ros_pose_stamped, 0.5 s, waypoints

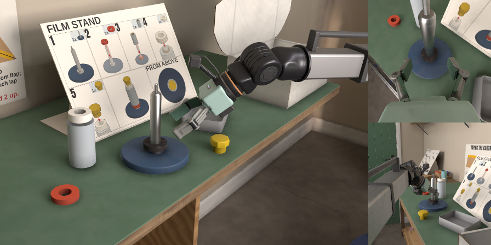R 840 -473 84, 52 -58 -63, -74 -67 0, 80. Camera 1571 82 522, -73 -53 -43, -60 80 4
pose: {position: {x: 0.8397, y: -0.4726, z: 0.0841}, orientation: {x: 0.826, y: -0.365, z: 0.392, w: 0.175}}
gripper: {position: 0.0803}

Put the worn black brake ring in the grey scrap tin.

pose: {position: {x: 0.8714, y: -0.5059, z: 0.0465}, orientation: {x: 0.826, y: -0.365, z: 0.392, w: 0.175}}
